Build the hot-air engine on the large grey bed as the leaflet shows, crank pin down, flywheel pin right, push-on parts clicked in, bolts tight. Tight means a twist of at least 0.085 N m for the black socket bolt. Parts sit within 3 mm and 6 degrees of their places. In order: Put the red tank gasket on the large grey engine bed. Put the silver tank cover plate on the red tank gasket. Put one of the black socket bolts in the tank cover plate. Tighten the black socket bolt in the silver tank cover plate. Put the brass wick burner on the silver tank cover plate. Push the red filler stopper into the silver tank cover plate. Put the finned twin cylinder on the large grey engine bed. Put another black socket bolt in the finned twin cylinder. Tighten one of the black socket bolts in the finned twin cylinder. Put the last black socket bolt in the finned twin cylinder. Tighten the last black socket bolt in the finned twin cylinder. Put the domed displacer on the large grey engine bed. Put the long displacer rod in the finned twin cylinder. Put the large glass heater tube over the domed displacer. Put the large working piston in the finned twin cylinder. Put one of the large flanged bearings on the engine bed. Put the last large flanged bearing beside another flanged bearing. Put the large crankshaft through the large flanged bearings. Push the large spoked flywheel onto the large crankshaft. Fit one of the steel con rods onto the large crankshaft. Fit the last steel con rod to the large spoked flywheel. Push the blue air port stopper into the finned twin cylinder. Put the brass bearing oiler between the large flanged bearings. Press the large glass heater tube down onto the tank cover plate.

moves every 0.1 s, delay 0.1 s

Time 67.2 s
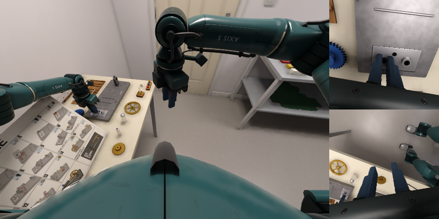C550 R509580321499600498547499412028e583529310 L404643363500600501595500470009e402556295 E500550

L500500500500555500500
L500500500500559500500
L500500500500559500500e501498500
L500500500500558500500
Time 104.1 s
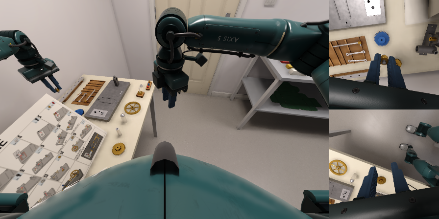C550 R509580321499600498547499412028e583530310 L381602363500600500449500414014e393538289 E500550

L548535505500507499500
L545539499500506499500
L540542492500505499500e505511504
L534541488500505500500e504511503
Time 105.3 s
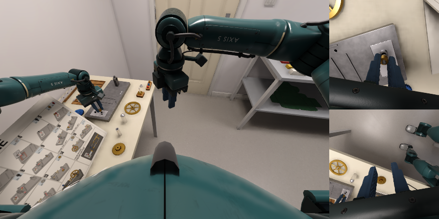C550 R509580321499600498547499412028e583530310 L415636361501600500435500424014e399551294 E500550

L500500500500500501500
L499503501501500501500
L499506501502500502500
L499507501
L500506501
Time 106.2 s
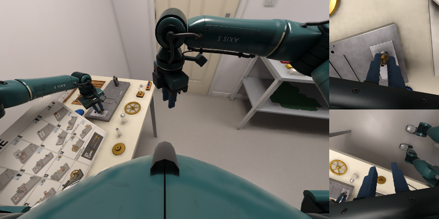C550 R509580321499600498547499412028e583530310 L414640361498600502435500424014e400552294 E500550

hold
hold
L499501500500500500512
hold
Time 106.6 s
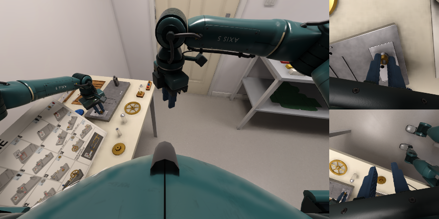C550 R509580321499600498547499412028e583530310 L415641361498600502435500424014e401553294 E500550

hold
hold
hold
hold
R507496500 L501489500
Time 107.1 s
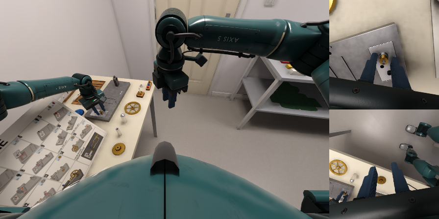C550 R509580321499600498547499412028e583530310 L414642361498600502435500424026e401553294 E500550

R515491500 L501477500500501500500
R524485500 L505472498500505500500
R529482500 L511474495500510500500
R530481500 L525479488499519500500
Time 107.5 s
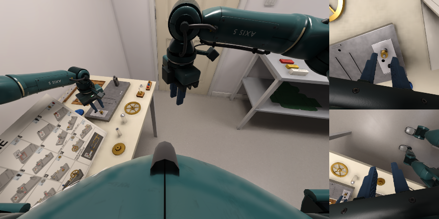C550 R517576321498600498547499412028e589528308 L416632360498600502431500428026e398549293 E500550

R528482499 L539484482499525500504
R522486500 L549489478499527500500
R515491500 L554492475499526500500e506492506
R507496500 L555495474499525500500e509493508
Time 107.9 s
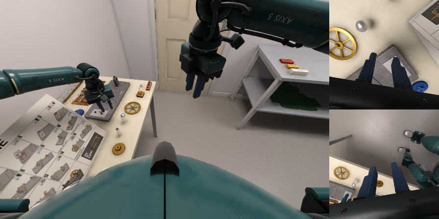C550 R528569321498600499547500412028e599526303 L434626352499600502409499458030e396544292 E500550

R502499500 L555498474499523499500e513497511
L555502474499522499500e518500514
L556504474499523500500
L554506475499524500500
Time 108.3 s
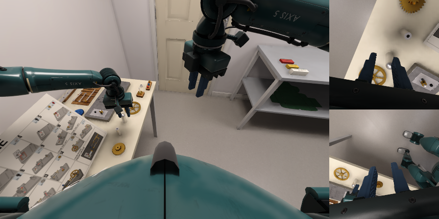C550 R529568321499600498547499412028e600526302 L459625341499600501400499493030e403542297 E500550

L554510475499525499500
L548514478499526499500
L541516481500525499500
L527514487500519499500
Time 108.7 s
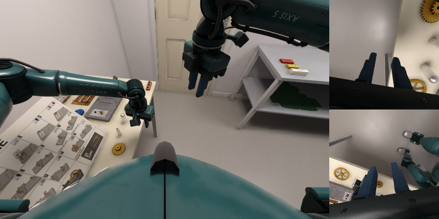C550 R529568321499600498547499412028e600526302 L482630331499600500405499532030e416546305 E500550

R500500500 L516511493500514500500
L507506497500507500500
L502502499
hold
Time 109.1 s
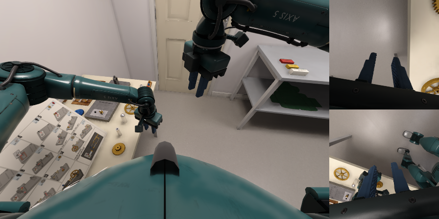C550 R529568321499600498547499412028e600526302 L488634328500600500412500548030e423549307 E500550

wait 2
B501500500
B505498502
B512495506
B520491511
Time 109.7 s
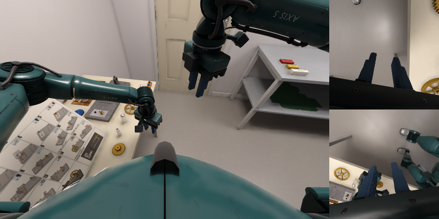C550 R529568321499600499547499412028e601526302 L488634328500600500412500547030e423549308 E500550

B529488515
B536485518
B543483522
B549481525
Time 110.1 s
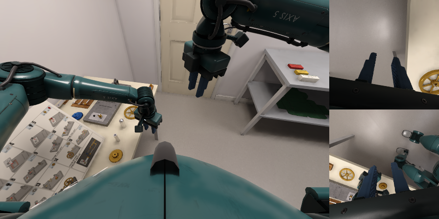C550 R529568321499600499547499412028e600526302 L488634328500600500412500547030e422549307 E500550

B554479527
B557478529
B560477531
B562476532
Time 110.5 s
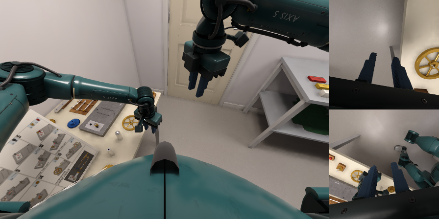C550 R529568321499600499547499412028e600526302 L488634328500600500412500547030e422549307 E500550

B564475532
B563476531
B560477530
B557478530
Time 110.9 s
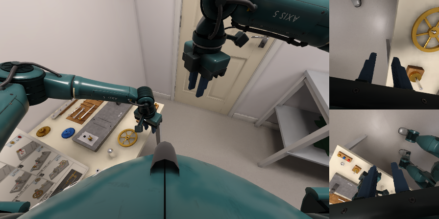C550 R529568321498600498547499412028e600526302 L488634328500600500412500547030e422549307 E500550

B553479528
B548481525
B542483521
B536486518
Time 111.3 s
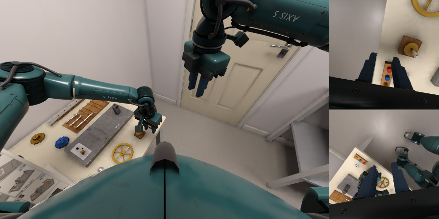C551 R529568321499600498547499412028e600526301 L488634328500600500412500547030e422549307 E500550

B528489514
B519492510
B511495506
hold
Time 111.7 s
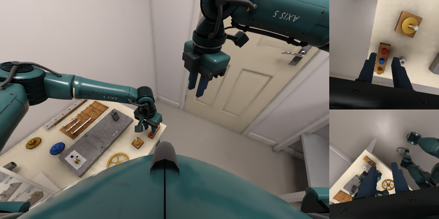C551 R529568321499600498547499412028e600526301 L488634328500600500412500547030e422549307 E500550

hold
L500509498 B500500500
L500518497
L500520497
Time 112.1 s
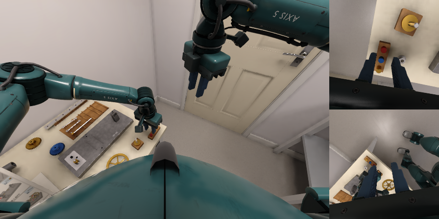C550 R529568321499600499547499412028e600526302 L488636328500600500412500547030e423550307 E500550

L500516498
L500514499501501500500
L500512500
L500508500
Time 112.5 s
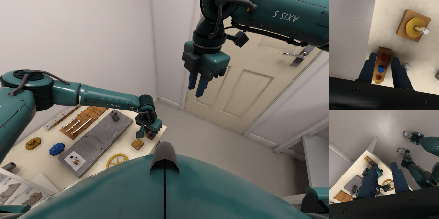C550 R529568321499600498547499412028e600526302 L488643327500600501412499548030e424554307 E500550

hold
hold
L500500500500500500470
hold
hold
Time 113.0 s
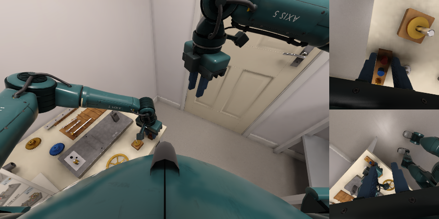C550 R529568321499600498547499412028e600526302 L488645327500600501412499548030e424555307 E500550

hold
hold
hold
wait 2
L500491500
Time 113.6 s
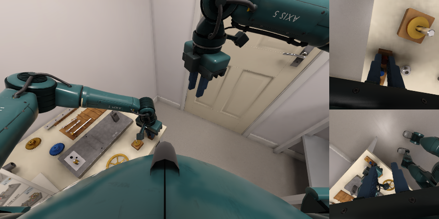C550 R529568321499600498547499412028e600526302 L488645327500600501412499548012e424555307 E500550

L499482500500499500500
L496478499500495500500
L491477496499491500500
L479474492499484500500
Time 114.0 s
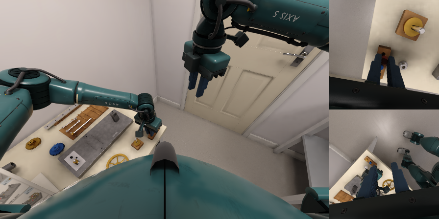C550 R529568321499600498547499412028e600526302 L487639327500600501411499545012e422552307 E500550

L468472489500477500500
L458475485500474500500
L451479483499474500500
L447484482499475500500
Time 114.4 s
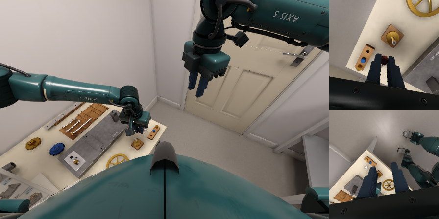C550 R529568321498600498547499412028e600526302 L474627322500600501401500515012e407545300 E500550

L446489481499476501500e454490459
L446495480499478501500e460493456
L445498480499478501500e462496450
L445502481499477501500e467500447
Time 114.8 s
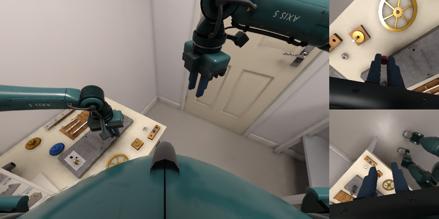C550 R529568321498600498547499412028e600526302 L450622313500600501402500478012e387541282 E500550

L446506481500477500500e472501444
L447511481500476500500
L449514482500475501500
L453519484499474501500
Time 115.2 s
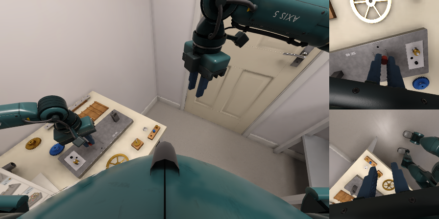C550 R529568321498600498547499412028e600526302 L426624304500600500417501444012e374541257 E500550

L461522486500475501500
L473522490500480501500
L484519494500486500500
L492516498500492500500
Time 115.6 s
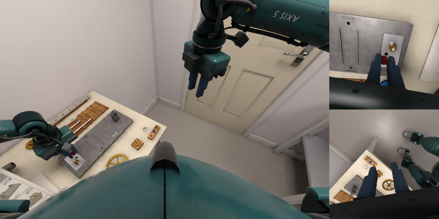C550 R529568321499600498547499412028e600526302 L409634298499600500442500418012e372542244 E500550

L497513500
L500507500
L501502500
hold
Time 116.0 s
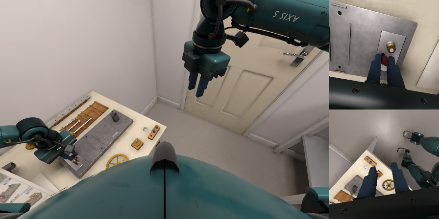C550 R529568321499600498547499412028e600526302 L406639297499600500448499414012e372543245 E500550

hold
L500503501
L499506502501500499500
L499507501
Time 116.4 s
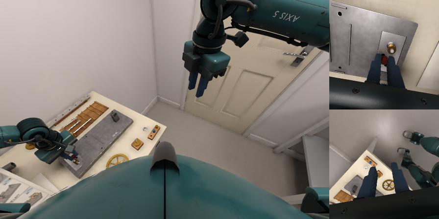C550 R529568321499600498547499412028e600526302 L406640297500600500448500415012e372543245 E500550

L500506501
L500505501
L500504500
hold
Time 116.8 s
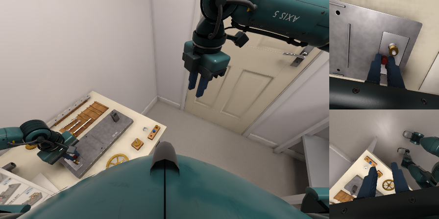C550 R529568321499600498547499412028e600526302 L406642298500600501448501415012e372544247 E500550

L500501500
hold
hold
L500503500
L500506500
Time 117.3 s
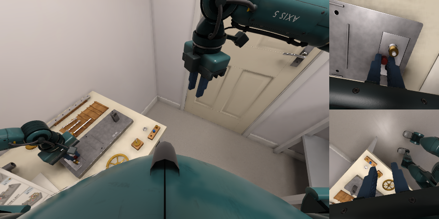C550 R529568321499600498547499412028e600526302 L406643298500600501448501414012e372544247 E500550

L500508500
L500511500
hold
hold
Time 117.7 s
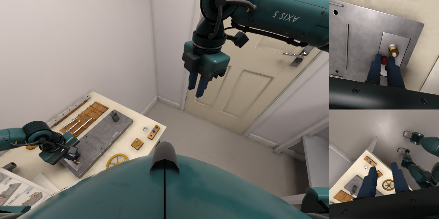C550 R529568321498600499547500412028e600526302 L406644298500600501448501414012e372544248 E500550

L500507500
L500503500
L500499500
L500496500
hold
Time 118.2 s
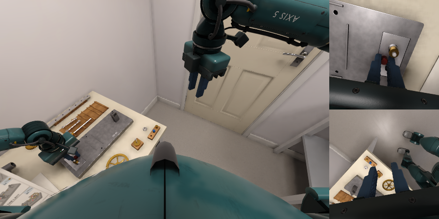C550 R529568321499600498547499412028e600526302 L406644298500600501448501414012e372544247 E500550

hold
hold
hold
L500496500500500500512
hold
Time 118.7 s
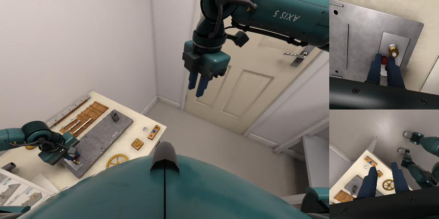C550 R529568321499600498547499412028e601526302 L406644298500600501448501415013e372544247 E500550

hold
hold
hold
hold
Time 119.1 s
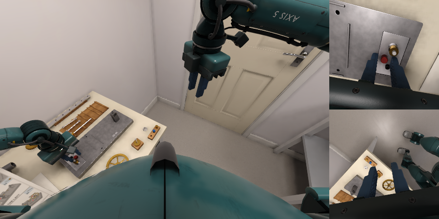C550 R529568321499600498547499412028e600526302 L406643298500600501448501415024e372544247 E500550

hold
L500489500
L499478500
L497474501500497500500
L494474502500493500500
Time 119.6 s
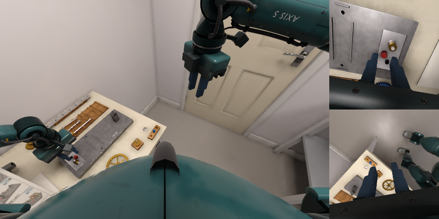C550 R529568321499600498547499412028e600526302 L406636298501600501449501414024e372543244 E500550

L485481505500484500500
L477488507499475500533
L471489509499469500500
L468488510500466500500
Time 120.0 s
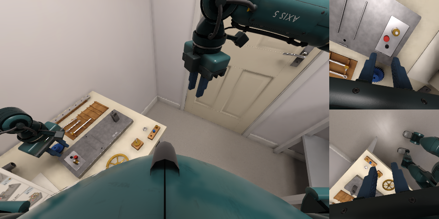C550 R529568321499600498547499412028e600526302 L398628300501600500476500403034e371541238 E500550

L466488510500464500500
L466488511499463501500
L466488511499464501500
L467488510500465500500
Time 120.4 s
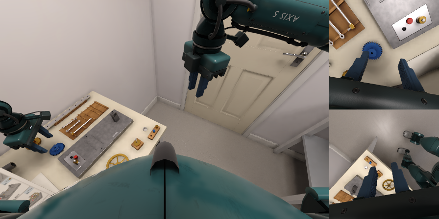C550 R529568321499600498547499412028e600526302 L383623305500600500532500405057e371541236 E500550

L470489509500468500500
L475491507500474501500
L482493506500481501500
L488495504500487500500
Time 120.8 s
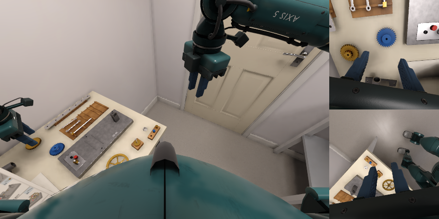C550 R529568321499600498547499412028e600526302 L371618308500600500570500428057e371540236 E500550

L494498503500494500500
hold
L500500500
L500500499500500500500
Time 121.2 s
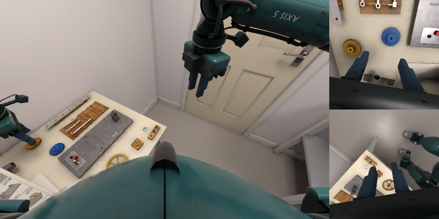C550 R529568321499600498547499412028e600526302 L369617309500600500576500435057e371540237 E500550

hold
B494504499
B483510498
B471516497
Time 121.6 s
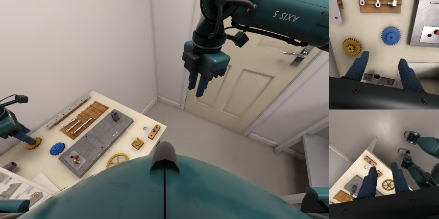C551 R529568321498600498547499412028e600526302 L368617309500600500576500435057e371540237 E500550

B461522496
B454527495
L500500500 B449530494
B449530494
